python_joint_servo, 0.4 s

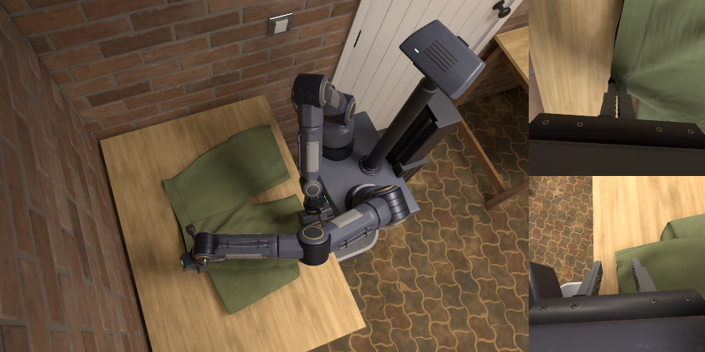R joints -40 45 10 117 61 7 -104, 290 195 75, 1 64 -77, 100 -1 1, 43. L joints 2 71 34 38 -57 71 -67, 723 133 63, 24 0 -97, -97 0 -24, 3. Torso joints 523. Base. Camera 674 417 1448, -20 -34 -92, -93 37 6
right.servo_j([-0.697, 0.788, 0.169, 2.042, 1.073, 0.126, -1.822])
right.gripper.move(0.043)
left.servo_j([0.032, 1.238, 0.586, 0.665, -0.990, 1.238, -1.169])
left.gripper.move(0.003)
torso.move(0.523)
base.move(0.000, 0.000, 0.000)

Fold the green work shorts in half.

right.servo_j([-0.643, 0.872, 0.215, 1.986, 1.066, 0.096, -1.856])
left.servo_j([0.032, 1.237, 0.586, 0.665, -0.990, 1.237, -1.169])
left.gripper.move(0.000)
